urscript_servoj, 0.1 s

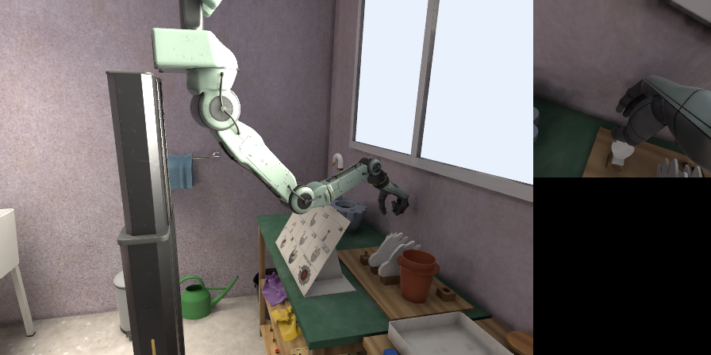R joints -15 37 72 -6 -67 29, 819 203 193, 10 22 -97, 98 -17 6, 31, tips 19 31 149, 30 81 150, 8 82 150, -13 49 80. Torso joints 732. Base. Camera 35 -866 637, 21 95 -24, 98 -22 0
servoj([-0.2553, 0.6537, 1.2524, -0.1041, -1.1711, 0.4996])
rq_move(185)
set_thumb([0.019, 0.031, 0.149])
set_index([0.030, 0.081, 0.150])
set_middle([0.008, 0.082, 0.150])
set_ring([-0.013, 0.049, 0.080])
set_torso([0.732])
set_base([0.000, 0.000, 0.0000])

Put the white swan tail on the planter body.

servoj([-0.1636, 0.7194, 1.0830, 0.0710, -1.1759, 0.3775])
set_thumb([0.020, 0.030, 0.149])
set_ring([-0.013, 0.049, 0.079])
